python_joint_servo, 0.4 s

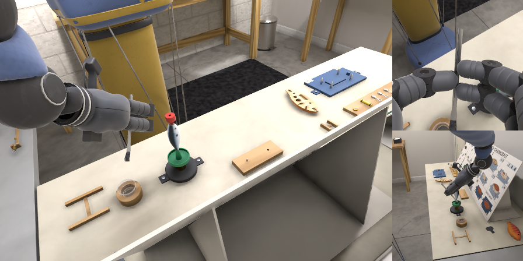R joints 99 42 -119 104 -60 44 99, 602 -157 172, -56 42 -72, 60 80 0, 0, tips 0 -12 158, 15 9 160, -15 8 160. Torso joints 827. Base. Camera 1037 -197 484, -68 30 -66, 48 87 -10
arm.servo_j([1.723, 0.734, -2.077, 1.807, -1.041, 0.776, 1.732])
arm.gripper.move(0.000)
arm.move_thumb(0.000, -0.012, 0.158)
arm.move_index(0.015, 0.009, 0.160)
arm.move_middle(-0.015, 0.008, 0.160)
torso.move(0.827)
base.move(0.000, 0.000, 0.000)

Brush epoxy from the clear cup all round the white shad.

arm.servo_j([1.569, 0.831, -2.038, 1.706, -0.873, 0.915, 1.848])
arm.move_thumb(0.000, -0.006, 0.155)
arm.move_index(0.015, 0.002, 0.156)
arm.move_middle(-0.015, 0.000, 0.155)
